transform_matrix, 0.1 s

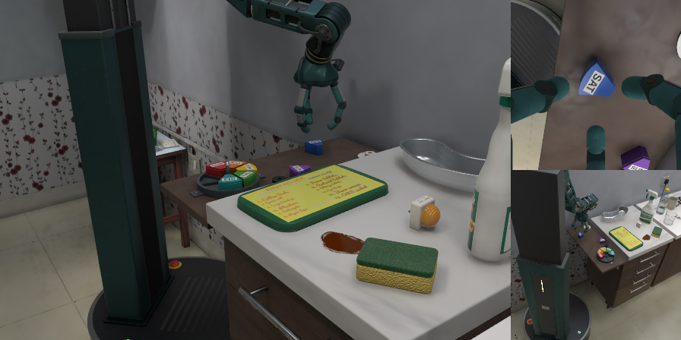R 412 -69 36, 0 0 -100, 49 -87 0, 53, tips 0 -35 152, 30 17 153, -30 17 152. Base. Camera 509 -1242 391, -19 91 -37, 98 19 -4
matrix: 0.874 0.486 -0.004 0.412 0.486 -0.874 0.001 -0.069 -0.003 -0.002 -1.000 0.036; gripper: 0.053; thumb: 0.000 -0.035 0.152; index: 0.030 0.017 0.153; middle: -0.030 0.017 0.152
base: 0.000 0.000 0.000

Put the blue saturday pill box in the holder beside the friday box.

matrix: 0.874 0.485 -0.003 0.413 0.485 -0.874 0.001 -0.070 -0.002 -0.002 -1.000 0.020; gripper: 0.047; thumb: 0.000 -0.030 0.152; index: 0.026 0.014 0.153; middle: -0.027 0.015 0.152
